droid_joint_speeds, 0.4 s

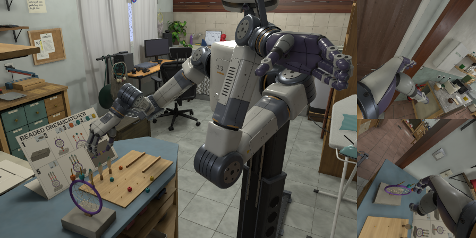R joints 35 33 -36 119 20 -89 26, 558 -175 1132, 17 -17 -97, 96 27 12, 36, tips 15 21 124, 24 72 126, 6 73 125, -10 41 66, -21 39 59. L joints 61 6 5 139 -70 -106 54, 382 452 1522, 77 56 -30, 55 -83 -13, 96, tips 15 12 123, 21 -106 124, 4 -106 125, -13 -107 122, -28 -104 102. Torso joints 891. Base. Camera 764 723 1620, -47 -79 -39, -86 51 -1

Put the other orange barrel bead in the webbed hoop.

[-0.41, 0.08, 0.06, 0.48, -0.48, -0.48, 0.64, 0.62, 0.000, 0.000, 0.000, 0.000, 0.000, 0.000, 0.000, 0.000, 0.000, 0.000, 0.000, 0.000, 0.000, 0.000, 0.000, 0.00, 0.00, 0.00, 0.00, 0.00, 0.00, 0.00, 0.00, 0.000, 0.000, 0.000, 0.000, 0.000, 0.000, 0.000, 0.000, 0.000, 0.000, 0.000, 0.000, 0.000, 0.000, 0.000, 0.000, 0.000, 0.000, 0.000]
